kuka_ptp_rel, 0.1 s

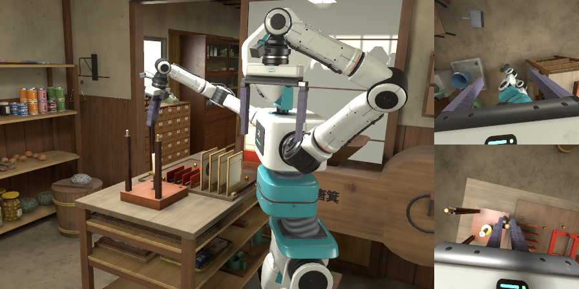R joints 114 43 -86 64 86 -106 46, 579 -380 317, 21 -11 -97, -45 -89 1, 19. L joints 37 142 -1 104 -33 115 -111, 180 400 431, 0 0 -100, 87 -50 0, 128. Torso joints 394. Base. Camera 345 1310 604, -4 -97 -22, -100 3 3

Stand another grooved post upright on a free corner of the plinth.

R: PTP_REL {A1 0.12, A2 -0.14, A3 0.85, A4 -1.63, A5 0.68, A6 -0.49, A7 -7.17}
R: GRIP(0.1)
